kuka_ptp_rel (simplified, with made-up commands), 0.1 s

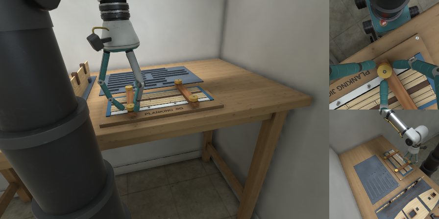R joints 77 26 -127 128 -129 67 -109, 196 -78 865, 0 0 -100, 72 69 0, 35, tips 0 -24 199, 20 12 200, -21 12 199. Torso joints 527. Base. Camera -201 -196 1070, 87 6 -49, 4 -100 -6

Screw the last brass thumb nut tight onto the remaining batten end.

GRIP(25.6)
SET_thumb({thumb_x 0.0, thumb_y 1.0, thumb_z 0.0})
SET_middle({middle_x 1.0, middle_y -0.5, middle_z 0.0})
